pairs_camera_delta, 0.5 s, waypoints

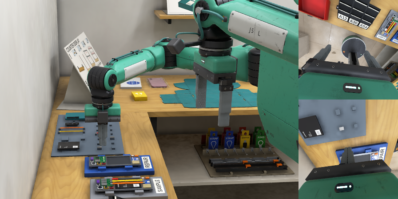R -149 135 1586, -2 96 28, 99 -2 11, 0. L 129 24 1024, -1 96 29, -28 -28 92, 110. Camera 649, 1 -96 -29

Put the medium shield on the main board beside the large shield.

R: position x=+16 y=-37 z=+139 rotation rx=+0.1 ry=+0.0 rz=+0.0 grip=+29 | L: position x=+0 y=+0 z=+0
